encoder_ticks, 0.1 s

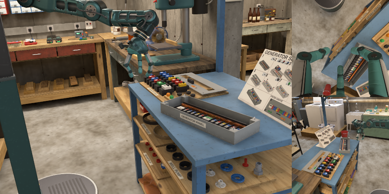R joints 44 70 17 -29 -115 -50, 437 -411 243, 0 0 -100, 100 0 0, 65, tips 0 -41 152, 35 20 152, -35 20 152. Torso joints 770. Base. Camera -101 -1546 576, 42 84 -34, 89 -46 -6
2547,2847,2240,1713,738,1481,65,0,-41,152,35,20,152,-35,20,152,770,0,0,2048

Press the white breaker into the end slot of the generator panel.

2547,2847,2241,1713,738,1481,65,0,-41,152,35,20,152,-35,20,152,770,15,0,2048
